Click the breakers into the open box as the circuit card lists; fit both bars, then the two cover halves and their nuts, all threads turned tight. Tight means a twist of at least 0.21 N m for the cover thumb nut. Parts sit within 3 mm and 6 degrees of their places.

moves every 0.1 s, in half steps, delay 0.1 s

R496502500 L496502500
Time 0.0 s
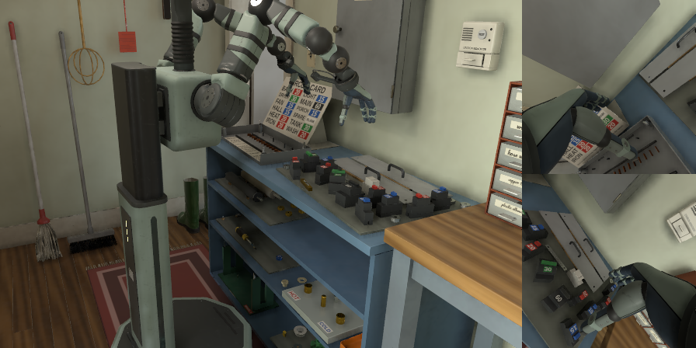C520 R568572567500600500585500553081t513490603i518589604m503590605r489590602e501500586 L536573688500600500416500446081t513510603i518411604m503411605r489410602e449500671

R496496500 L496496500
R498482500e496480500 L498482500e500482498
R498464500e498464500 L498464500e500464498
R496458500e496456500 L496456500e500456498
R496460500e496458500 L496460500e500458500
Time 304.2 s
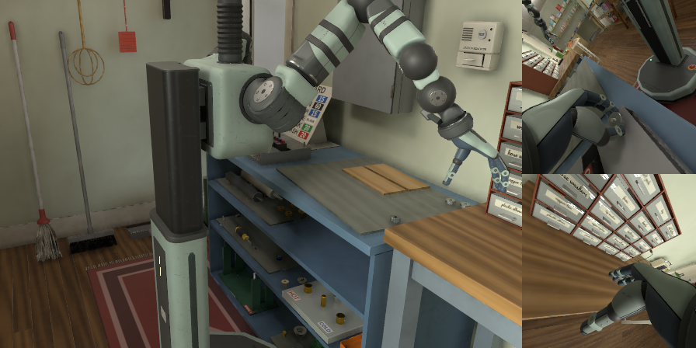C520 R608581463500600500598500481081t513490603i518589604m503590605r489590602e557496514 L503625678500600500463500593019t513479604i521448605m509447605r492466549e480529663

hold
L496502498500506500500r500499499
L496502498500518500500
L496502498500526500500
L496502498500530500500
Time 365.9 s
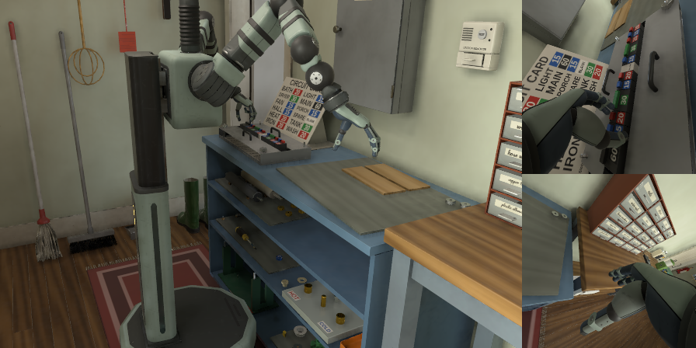C520 R559581515500600500594500465081t513490603i518589604m503590605r489590602e517497577 L488615755501600502404500528042t513488604i520433605m505433605r492466555e441512735

B510442430
B509444432
B508449437
B507456445
B506465457
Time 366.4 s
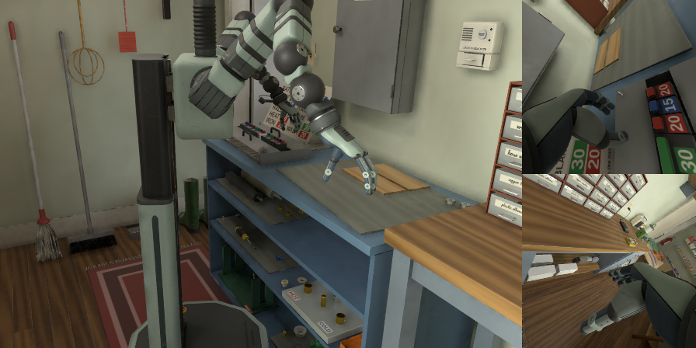C520 R540581455500600500581500441081t513490603i518589604m503590605r489590602e516496522 L537614705501600502415500553042t513488604i520433605m505433605r492466555e489512695

B505477472
B503490487
B504494491
B509489482
B517478466
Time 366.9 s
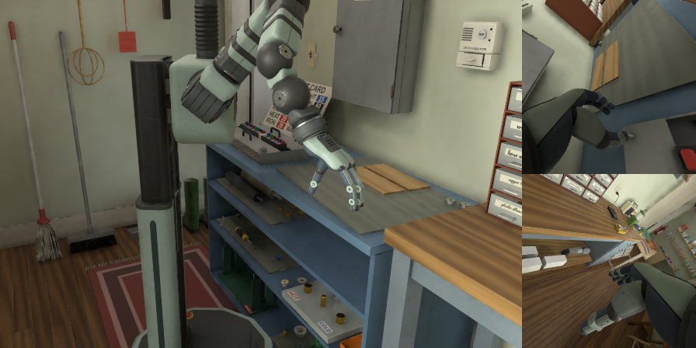C520 R532579443500600499576499435081t513490603i518589604m503590605r489590602e514496509 L548615692502600501419501559042t513488604i520433605m505433605r492466555e501512684

B524467452
B529459442
B532454434
B534452431
B533454433
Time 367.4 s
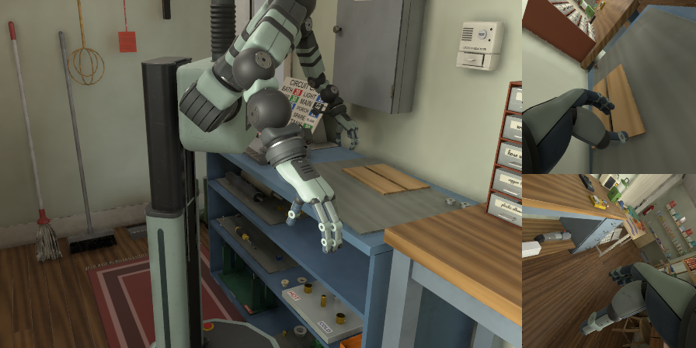C520 R515581401499600500559501419081t513490603i518589604m503590605r489590602e512497472 L587614640501600502435500576042t513488604i520433605m505433605r492466555e538512646

B530456436
B526462444
B521470456
B515480470
B508490485
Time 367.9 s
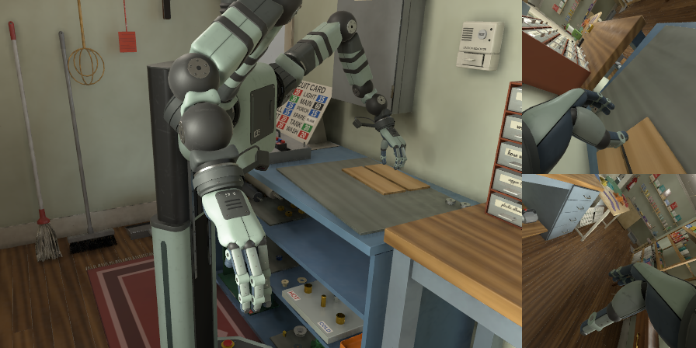C520 R492581372500600501543501410081t513490603i518589604m503590605r489590602e502496443 L608614593502600501450500587042t513488604i520433605m505433605r492466555e562512608

hold
hold
hold
hold
hold
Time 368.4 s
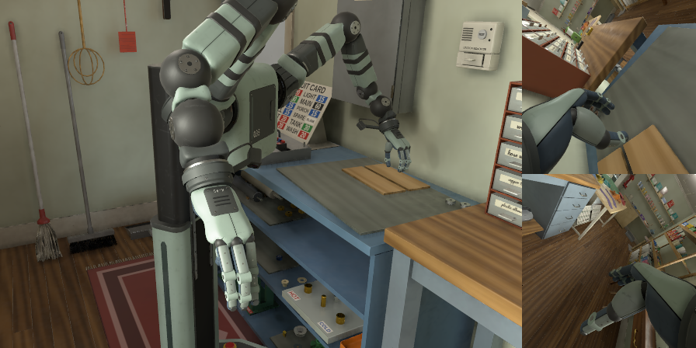C520 R491580373500600500542500409081t513490603i518589604m503590605r489590602e503496443 L609615594502600500451501587042t513488604i520433605m505433605r492466555e563512607

hold
hold
hold
hold
L511504493500488500500
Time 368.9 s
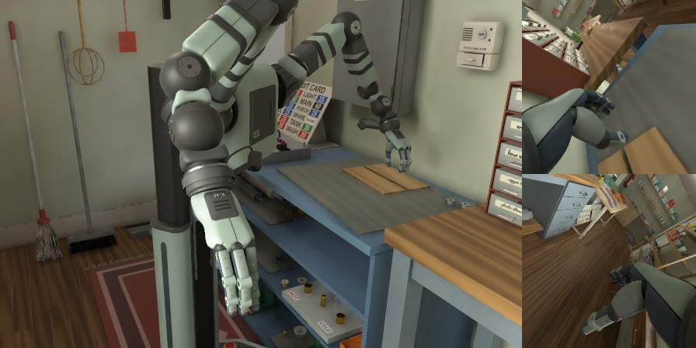C520 R491580373500600500542500409081t513490603i518589604m503590605r489590602e503496443 L609614593502600501451500587042t513488604i520433605m505433605r492466555e563512607

L529508484500472500500
L548512474500454500500
L564514467500440500500
L573516460500430500500
L579518458500426500500
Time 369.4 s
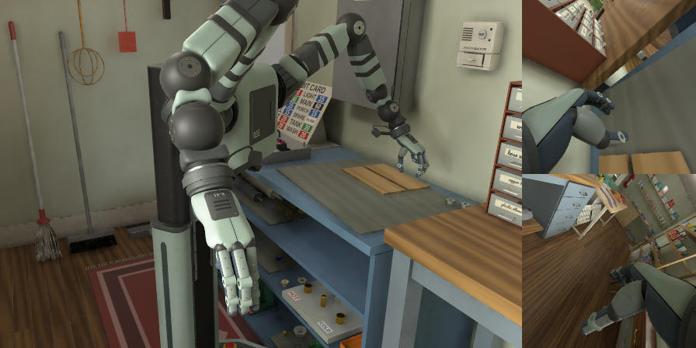C520 R492581373500600500542500409081t513490603i518589604m503590605r489590602e503496443 L621617587501600501421500561042t513488604i520433605m505433605r492466555e565513603

L583518457500424500500
L585518457500422500500
L583520457500424498500
L581522460500426498500
L570526466500436500500
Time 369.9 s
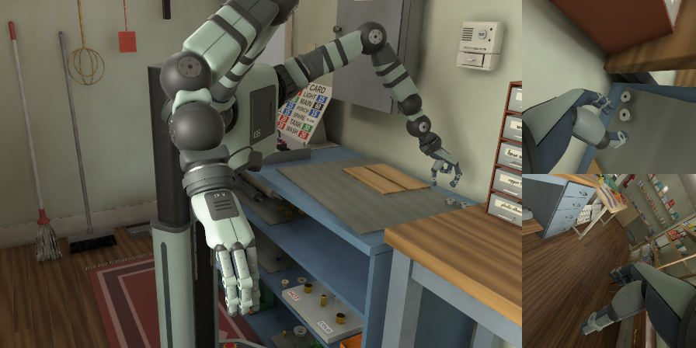C520 R492581372500600500542500409081t513490603i518589604m503590605r489590602e503496443 L645622575500600500400500494042t513488604i520433605m505433605r492466555e576519584

L556528476500448500500
L539528485500462498500
L519526492500478498500
L508516497
L500506500500498500500
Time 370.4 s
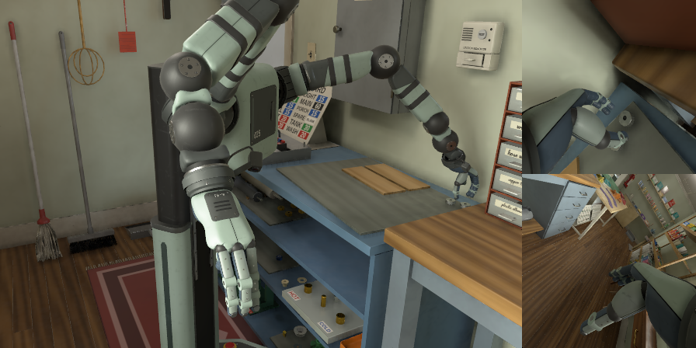C520 R492581372500600500542500409081t513490603i518589604m503590605r489590602e502496443 L657629570500600500409500458042t513488604i520433605m505433605r492466555e583534568

hold
hold
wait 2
L500500500
L502500500
hold
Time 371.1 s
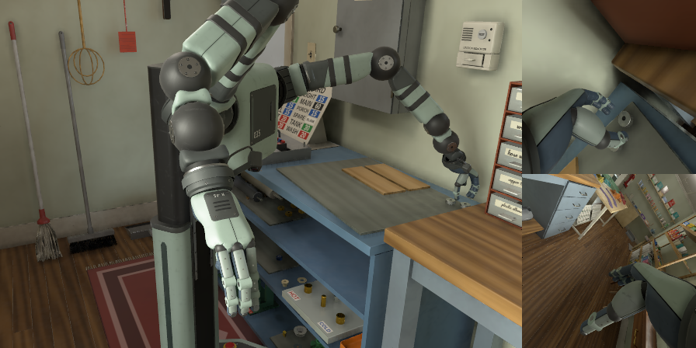C520 R491581372500600500542500409081t513490603i518589604m503590605r489590602e502496443 L657629569500600500409500458042t513488604i520433605m505433605r492466555e583535567

hold
hold
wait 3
L504516500502500498500t500497500i500503500m500503500
L508532499t500495500i500505500m500505500
L506536500
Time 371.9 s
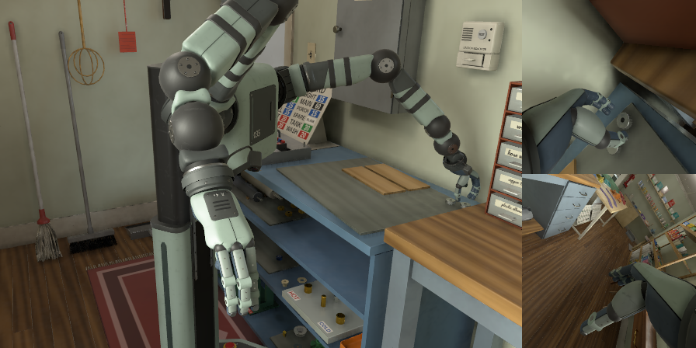C520 R491581372500600500542500409081t513490603i518589604m503590605r489590602e502496443 L658632569501600501409501458038t513486604i520436605m505436605r492466555e584538566

L504530500t500496500i500504500m500505500
L500516502t500496500i500504500m500505500
L498506502i500504500m500505500
Lt500496500i500504500m500505500
Lt500496500i500504500m500505500
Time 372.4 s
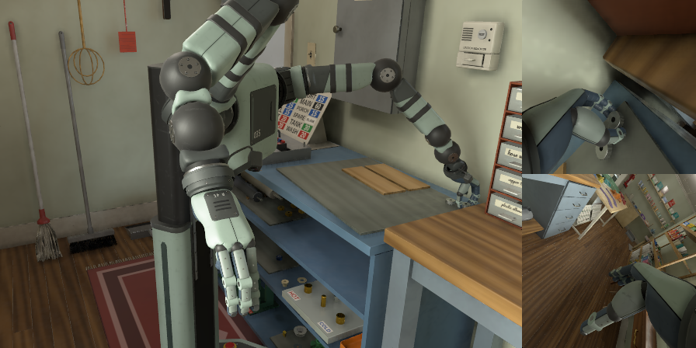C520 R491581372500600500542500409081t513490603i518589604m503590605r489590602e502496443 L659636569501600501409501458027t513481604i520441605m505442605r492466555e584542566

Lt500496500i500504500m500505500
Lt500501500i500504500m500499500
Lt500496499i500501500m500502499
Lt501487497i499504499m500505498r500500499
Lt502481495i499506498m499509497r500500497
Lt501486496i499505498m499507497
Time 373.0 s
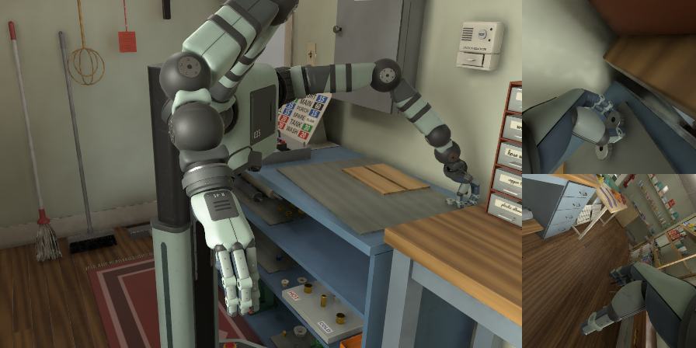C520 R492581372500600500542500409081t513490603i518589604m503590605r489590602e502496443 L659636569501600501409501458023t513480604i520444605m505445605r492466555e584542566

Lt501486497i499507498m500507498
Li499508498r500500498
L496498500500498500500m500507498r500500498
L490484501500494500500t501486496r500500498
L480468500500488500500
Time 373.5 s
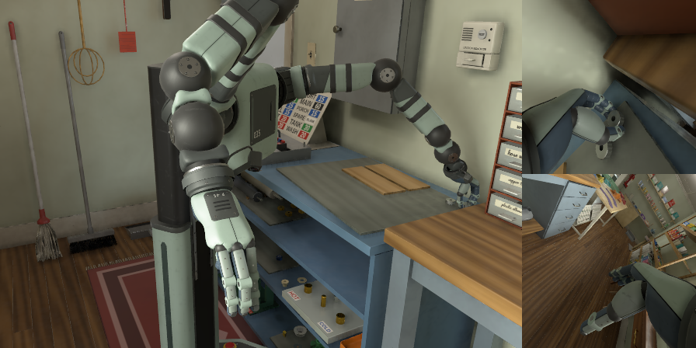C520 R492581372500600500542500409081t513490603i518589604m503590605r489590602e502496443 L658636569501600501410501457021t513478604i520444605m505446605r492466551e584540566

L456452499500472500500t501485496m500507497r500500498
L432444501500456500500i499508498
L416442503500446500500t501484496i499509498m500508497r500499498
L410446503500440500500t501482494i499510497
L418456504500446500500t501481494m500509496
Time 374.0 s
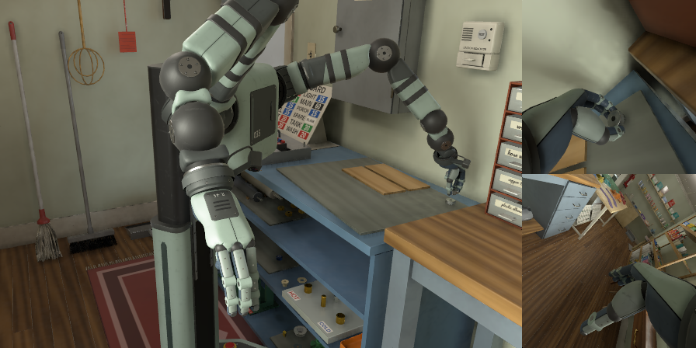C520 R491581372500600500542500409081t513490603i518589604m503590605r489590602e502496443 L642622570501600500432501427020t513478604i520444605m505446605r492466548e579524564

L434466503500456500500i498510497r500499499
L452476502500468502500
L468486502500480502500
L484494503500490502500
hold
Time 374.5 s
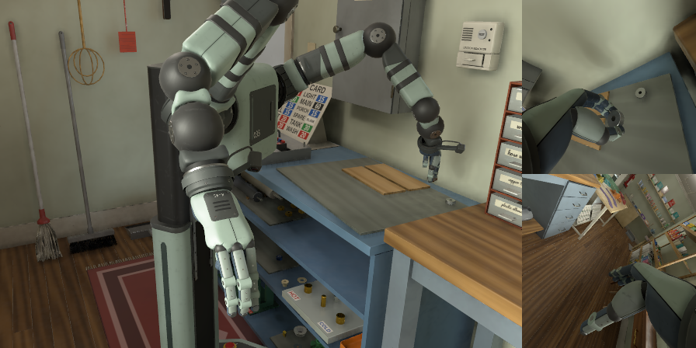C520 R491581372500600500542500409081t513490603i518589604m503590605r489590602e502496443 L629614570502600500458501409020t512478604i520444605m505447605r492464547e577519563

L498500500
hold
hold
B495505505
B487514514
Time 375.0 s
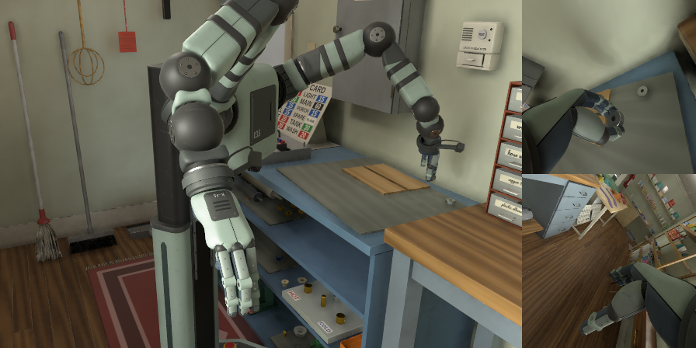C520 R492581373500600500543500410081t513490603i518589604m503590605r489590602e503496444 L628614571501600501459501409020t512478604i520444605m505447605r492464547e576518565

B478523524
B470531533
B464537540
B460541544
Lt503481494r500499500 B457544546
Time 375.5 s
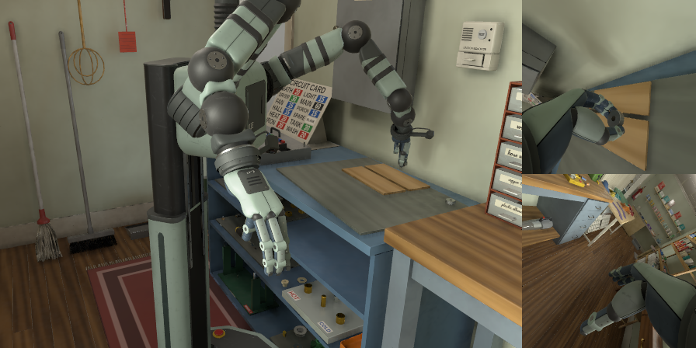C520 R504580401500600500554500416081t513490603i518589604m503590605r489590602e505496472 L612614615501600500472500404020t512478604i520444605m505447605r492464547e562518601

B456544547
B459541545
B463537540
L500502496502500500500 B468532534
B476524526
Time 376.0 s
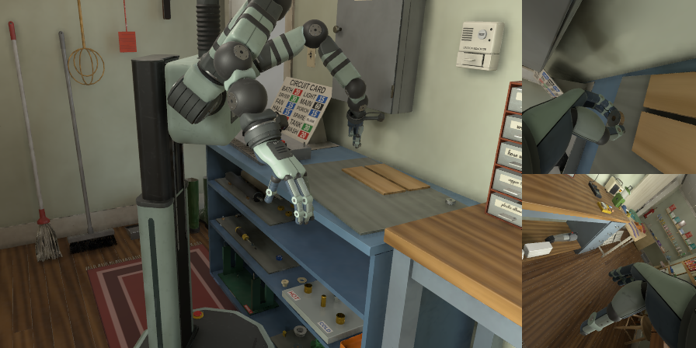C520 R512580436500600500567500426081t513490603i518589604m503590605r489590602e503496505 L586614665501600500487501401020t513478604i520444605m505447605r492464547e539519642

B486516517
hold
hold
L502500494
hold
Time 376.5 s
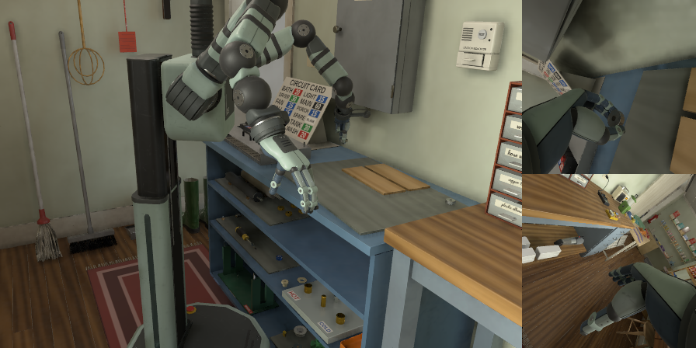C520 R515581441499600500569501428081t513490603i518589604m503590605r489590602e502497511 L581614672500600501490501401020t513478604i520444605m505447605r492464547e534519649

hold
hold
Lt501481494i498511497m499508497
hold
hold
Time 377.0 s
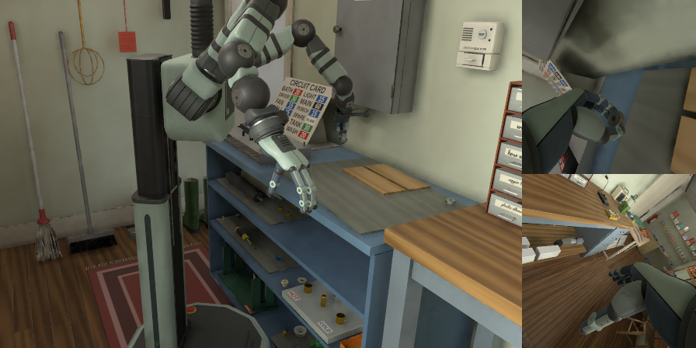C520 R514580442500600500569500428081t513490603i518589604m503590605r489590602e502496512 L580614673501600501490501400020t513478604i520444605m505447605r492464547e534518649

hold
L483500511500488500500
L468498523500472500500
L451498536500454500500
L437500545500440500500
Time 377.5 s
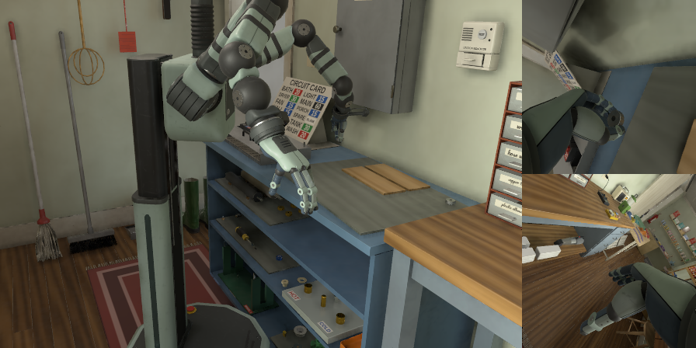C520 R514581441500600500569500428081t513490603i518589604m503590605r489590602e502496512 L576614675500600501505501400020t513478604i519444605m504447605r492464547e534518650

L426500552498432500500
L420498556498426500500
L420500556500426500500t500481494m501507497
L424504554500428500500e483500539
L435510545500438500500
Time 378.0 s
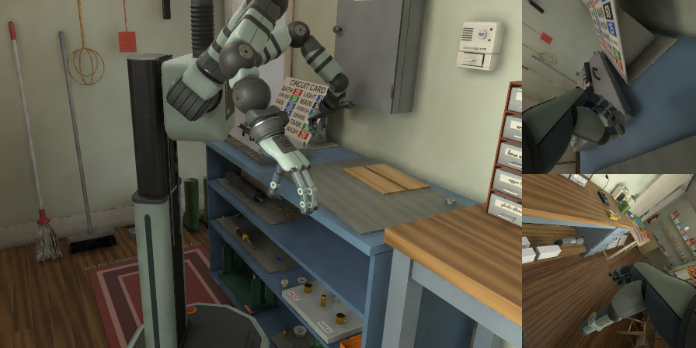C520 R514581442500600500569500428081t513490603i518589604m503590605r489590602e502496512 L554614691501600500571500430020t512478604i519444605m505446605r492464547e529520665

L449514536500450500500
L462518525500466500500
L475520516500480500500
L489514507
L496506500500498500500
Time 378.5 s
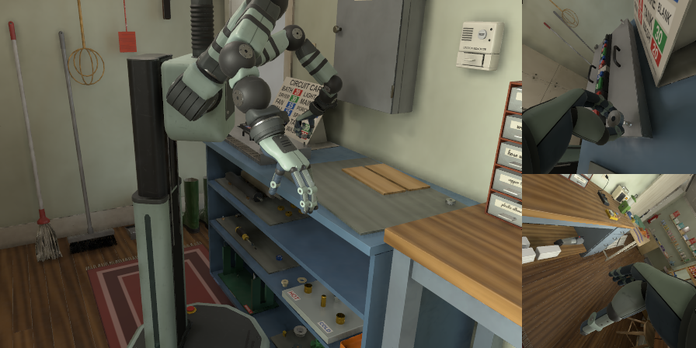C520 R514581442500600500569500428081t513490603i518589604m503590605r489590602e502496512 L545618698501600500588499453020t512478604i519444605m506446605r492464547e527524673

hold
hold
hold
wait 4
L498504498
L498508498
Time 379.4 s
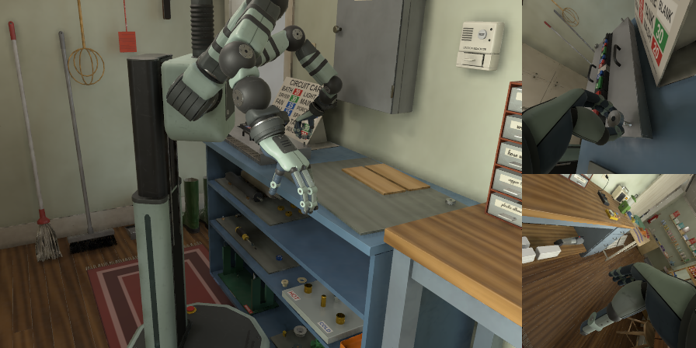C520 R514581442500600500569500428081t513490603i518589604m503590605r489590602e502496512 L545618697501600500588499453020t512478604i519444605m506446605r492464547e527524673

L496510498
L496512498
L498512498
L498510500
L498510500t503482494i499511496
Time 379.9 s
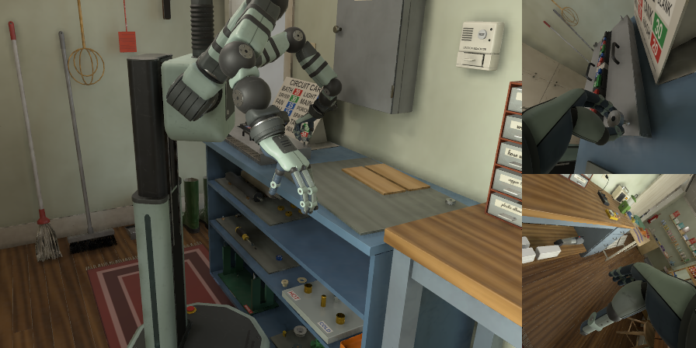C520 R514581442500600500569500428081t513490603i518589604m503590605r489590602e502496512 L545620697501600500588499453020t512478604i519444605m506446605r492464547e528525673

L498510500
L498512498
L498512500
L498512500
L498512500
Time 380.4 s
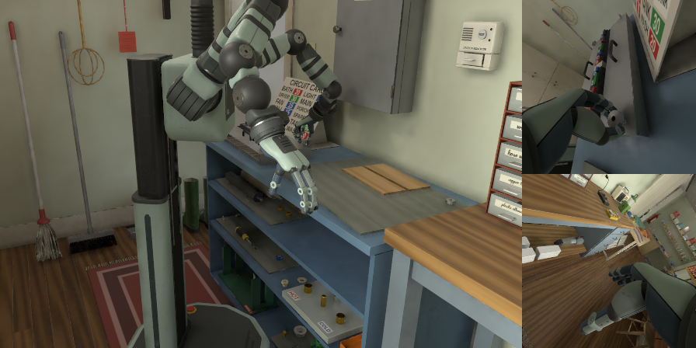C520 R514581442500600500569500428081t513490603i518589604m503590605r489590602e502496512 L545623697501600500588499453020t513478604i520444605m506446605r492464547e529528673

L498510500
L498510500
L496510500
hold
L498500500
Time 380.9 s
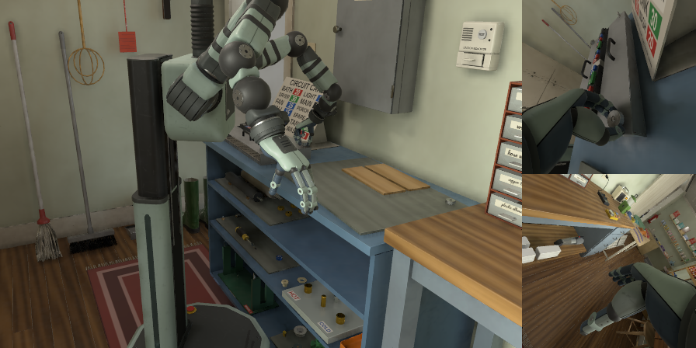C520 R514581441500600500569500428081t513490603i518589604m503590605r489590602e502496512 L545625697501600500588499453020t513478604i520445605m506447605r492464547e529529673

hold
hold
hold
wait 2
L498502500500528500500t502479493i498511497m499507498
L498502502500558502500t502478493
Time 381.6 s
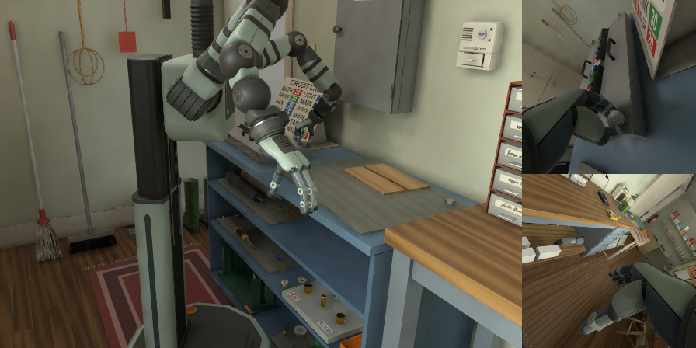C520 R514581442500600500569500428081t513490603i518589604m503590605r489590602e502496512 L545625697501600500587499451020t513479604i520445605m506447605r492464547e529528672

L498502502500584502500m499508498
L498504502500602500500i498512496m500508497
L500504502498610498500
L500504502498608498500
L502504500500606498500
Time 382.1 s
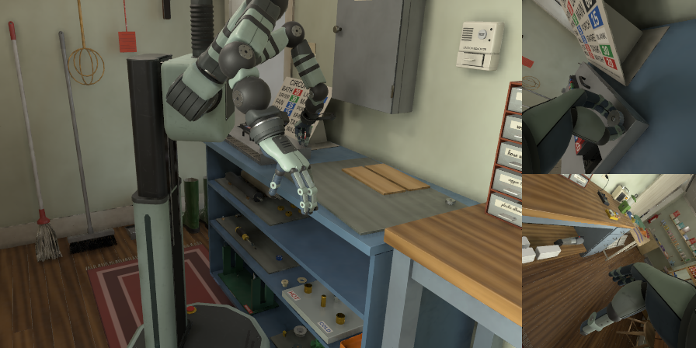C520 R514581441500600500569500428081t513490603i518589604m503590605r489590602e502496512 L545625698499600500527500404020t513478604i519444605m505447605r492464547e525520672

L502504498500604498500
L502504498500592498500
L502504498500580498500
L500502496500574500500
L500504496498574500500
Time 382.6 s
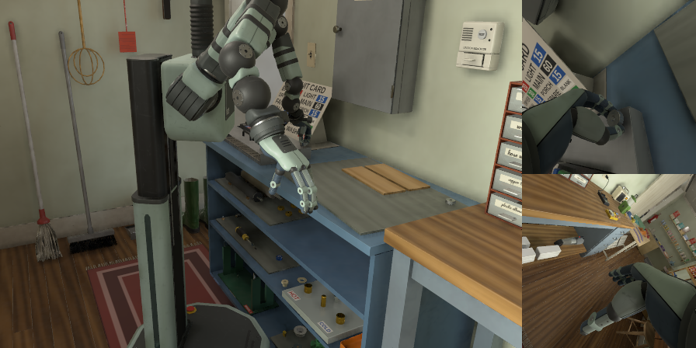C520 R514580442500600500569500428081t513490603i518589604m503590605r489590602e502496512 L545625698500600501435500424020t513477604i519444605m505446605r492464547e506513688

L500504496498576500500e425500544
L500504494498578500500
L500506494498588500500e494498502
L500504494498598500500e541502481
L498504494498608500500e545514484
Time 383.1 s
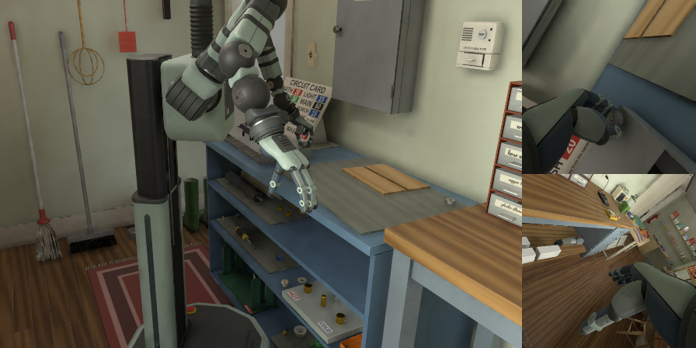C520 R514580442500600500569500428081t513490603i518589604m503590605r489590602e502496512 L545625698500600501400500492020t512477604i519444605m505446605r492464547e499515693

L497504492498612500500
L495504492498614500500
L495504492498612502500e519538511
L494502494498610502500
L494502494498610502500
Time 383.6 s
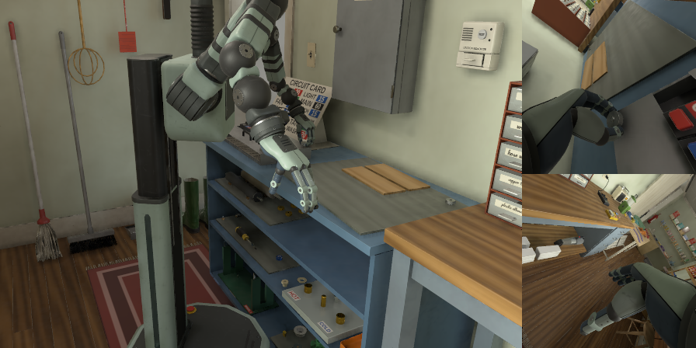C520 R514580442500600500569500428081t513490603i518589604m503590605r489590602e502496512 L546625698501600501435500576020t511478604i519445605m505446605r492464547e505522694

L494502494500612502500
L494502494500606502500
L492502497500568502500
L492502497500528502500
hold
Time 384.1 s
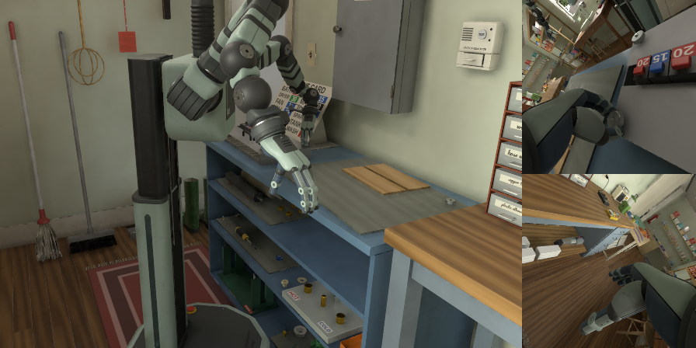C520 R515581442500600500569500428081t513490603i518589604m503590605r489590602e502496511 L546625697501600500521500598020t511479604i519446605m505447605r492464547e516533691

hold
L494502500500496504500t504481495i500508498m500505498
L494500500500490504500t502493498i500503499m500502499
L494500500500474502500t500501500i499500500m500500499
L496500500500454502500i499499500m500499500
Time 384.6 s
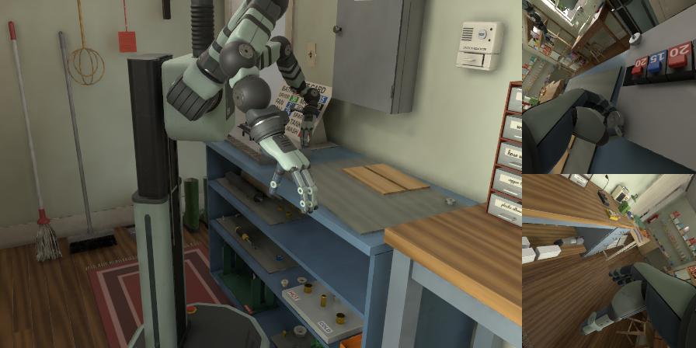C520 R514580442500600500569500428081t513490603i518589604m503590605r489590602e502496511 L546625697501600500520500598021t511479604i520446605m505447605r492464547e516533691

L496500502500426504500t501500500
L498500502500404502500t501500500i500499500
L500500502502396502500t501502500i500497500m500498500
L498502502500394502500t501503500m500499499
L498502502500394500500t500502500i500498500m500499499
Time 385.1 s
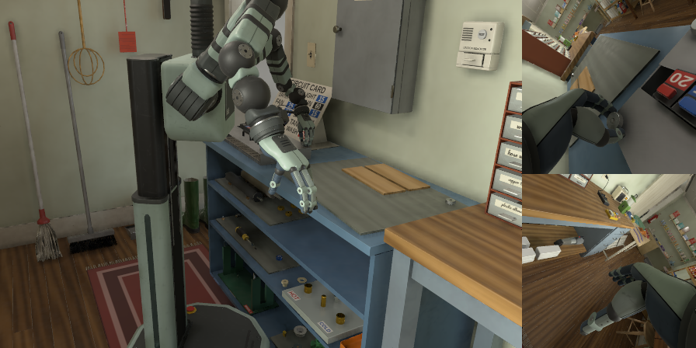C520 R514580442500600500569500428081t513490603i518589604m503590605r489590602e502496512 L545625698499600500441500581027t511482604i519443605m505443606r492464547e504523694

L500502502502394500500e469452490
L498500502502394500500i500502500
L498500500502398500500t500499500r500501501
L498502500502398500500i500501500
L498502500502404500500i500501500
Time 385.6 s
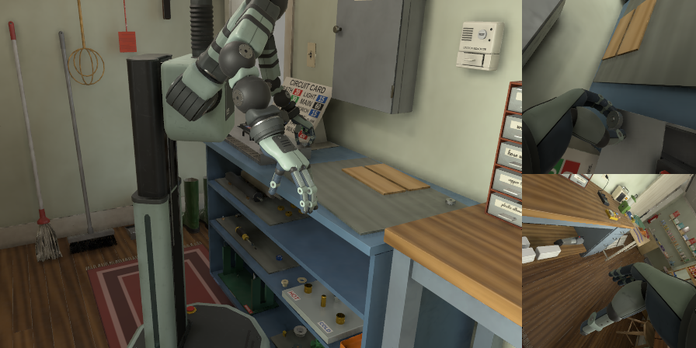C520 R514580442500600500569500428081t513490603i518589604m503590605r489590602e502497512 L545625698500600499400500493029t511483604i519442605m505442605r492464548e501513691

L498500500502414500500e539474455
L498500500502424500500
L498502500500426500500i500502499
L498502500500424500500
L498502500500422500500
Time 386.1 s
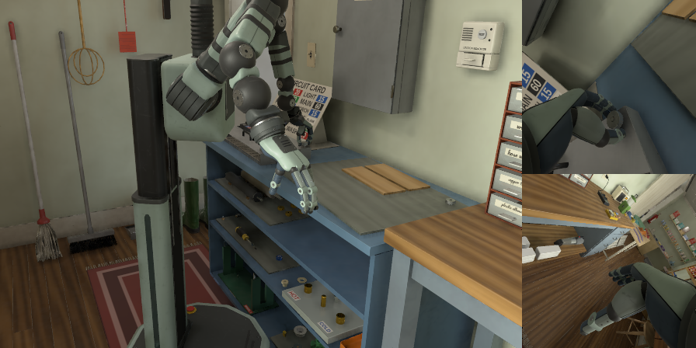C520 R514581442500600500569500428081t513490603i518589604m503590605r489590602e502496512 L545625698500600500434499425028t511483604i519442605m505442605r492465548e516511677

L496500500500416500500
L496500500500406502500
L496502500502396502500i499502500
L498502500502392500500
L498500500502406500500
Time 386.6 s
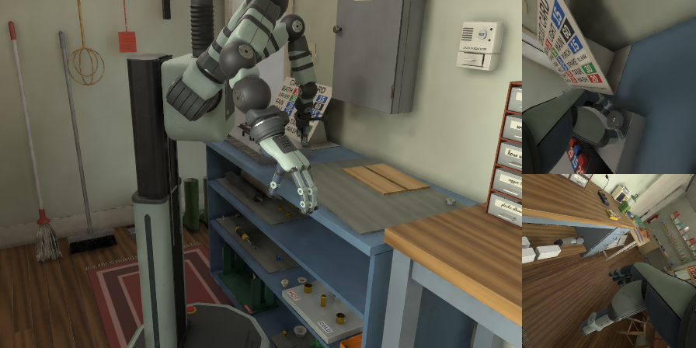C520 R514581441500600500569500428081t513490603i518589604m503590605r489590602e502496512 L545625698500600500506500400028t511483604i519442605m505442605r492465548e527515665

L498500498500448500500
L496502498500484500500
hold
hold
hold
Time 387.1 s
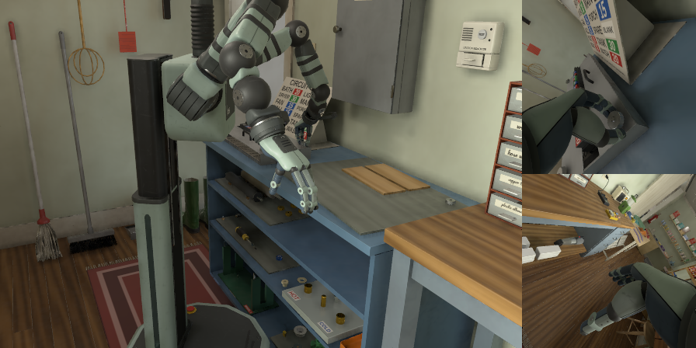C520 R514580442500600500569500428081t513490603i518589604m503590605r489590602e502496512 L545625698500600501548500412027t511483604i519443605m505443605r492465548e529519664

L500502500t501499500i501499500r500501505
L502502500500502500500t501495500i501498500m500503500r500502508
Lt501494500m500504500
hold
Lt501500500i500499500m500499500
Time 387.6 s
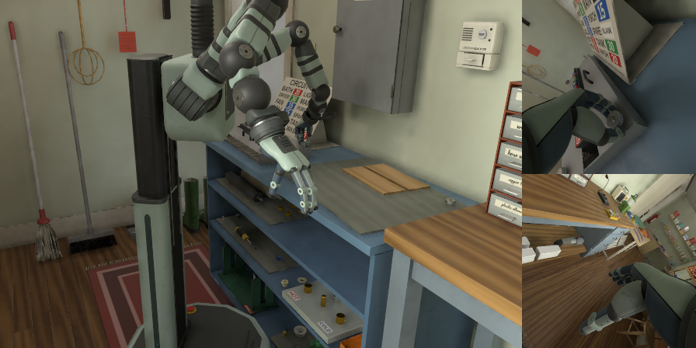C520 R514581441500600500569500428081t513490603i518589604m503590605r489590602e502496512 L546625698500600501547501412024t512479605i520441605m505444605r492467555e530519664

L498502500500506500500t501492498i500503500m500504499r500500499
L498502500498524500500t502483495i499507499m500508497r500500497
L498502500498546500500t502478493i499510498m500511496
L498502502500574498500t501483494i499508498m500509496
L500502502500596498500t500486496i499507499m500509497r500500498
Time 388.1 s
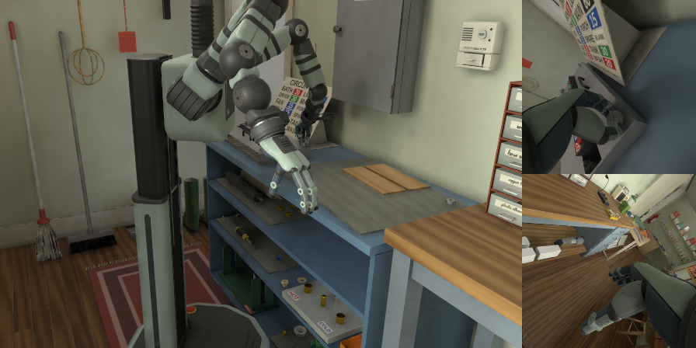C520 R514581441500600500569500428081t513490603i518589604m503590605r489590602e502496512 L546625698499600500530500405021t513477604i520443605m505444605r492466553e529517664

L500502502500600498500t500485496r500500498
L500502502500598498500t500481494i499508498m500510496r500500498
L500504500500590500500t501479492i499509497m500511495r500500498e458472533
L500504500500582500500t500484495i499506498m500509497r500500498e471478516
L502502500500576500500t501483495i499506498r500500498
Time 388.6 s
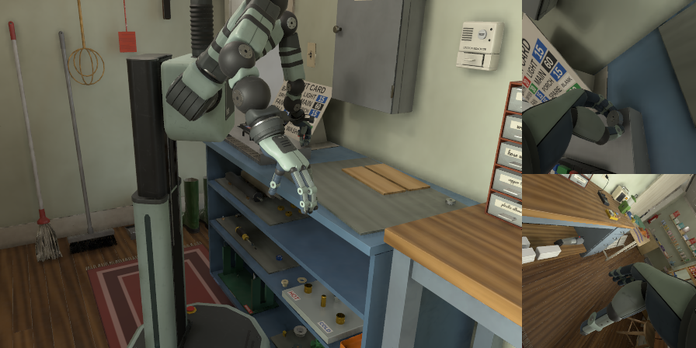C520 R514580442500600500569500428081t513490603i518589604m503590605r489590602e502496512 L545625698499600500437500422020t513477604i520444605m505445605r492466550e519511673

L502502500500578498500t501481494i499507498m499510496r500499498
L500502500498580498500t501483495i499506499m499509497
L502502500498584500500t501484495
L502502500500596500500t501482494i499507498r500499499
L502502498500606498500t500479493i499508498m500510496
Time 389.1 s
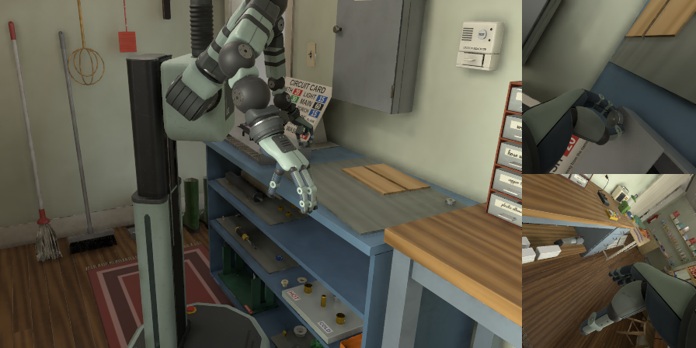C520 R514580442500600500569500428081t513490603i518589604m503590605r489590602e502496512 L545625698499600500401499488020t513478604i519443605m504446605r492465548e507514688

L502502498498608498500t500478493
L502502498498608500500r499499499
L502502498500608500500
L502500496500606498500
L502500496500606498500
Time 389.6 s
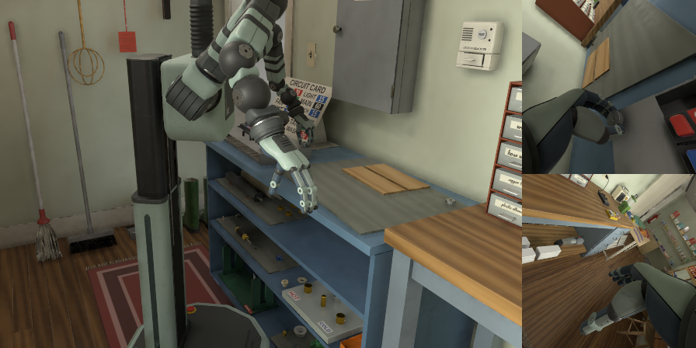C520 R514580442500600500569500428081t513490603i518589604m503590605r489590602e502496512 L545625698500600500430500571020t513477604i519443605m504446605r491464547e509523692

L502500496500606500500
L500500496500608500500
L500500496500586500500
L500500496500546502500t499479492i499509497
hold
